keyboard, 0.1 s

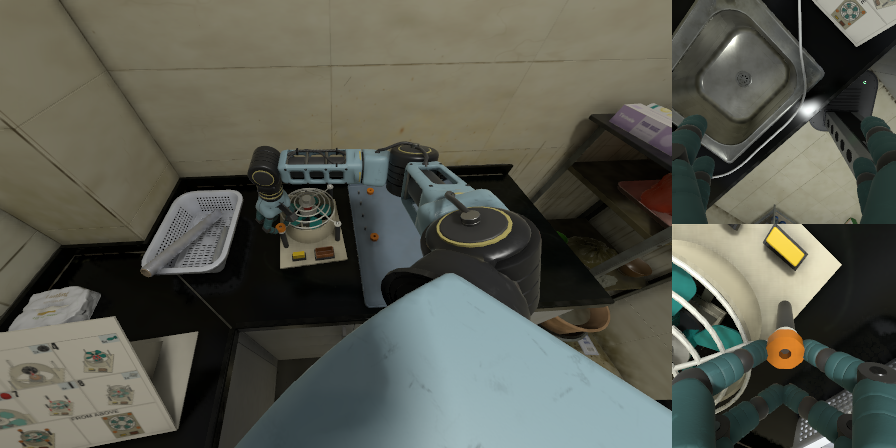R -175 526 425, -11 99 10, -68 0 -74, 19, tips 19 -17 129, 19 19 131, -19 4 126, -19 -6 126. L -395 270 -247, 0 100 0, 67 0 74, 112, tips 19 66 131, 19 -66 131, -19 -66 131, -19 66 131. Base. Head -48 51. Camera 638, 0 78 62, 100 0 0

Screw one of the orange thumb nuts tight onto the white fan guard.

R> d3 w1 e11 x15
